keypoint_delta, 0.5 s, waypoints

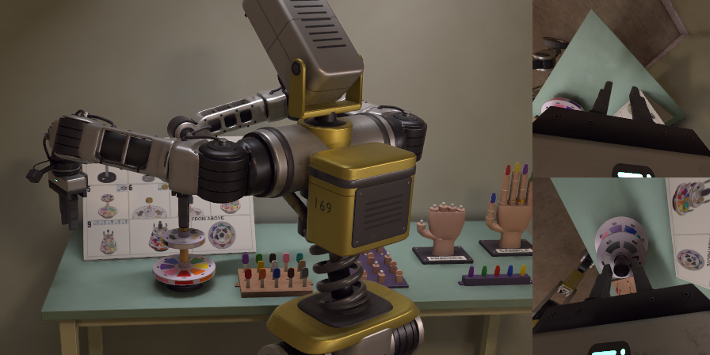R -176 605 1547, 0 100 0, -4 0 100, 34. L -443 622 1547, 0 100 0, -61 0 79, 32. Base. Camera 774, 1 31 95, 100 -3 0

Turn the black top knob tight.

R500499500500501517499500485 L500500500 B500500500
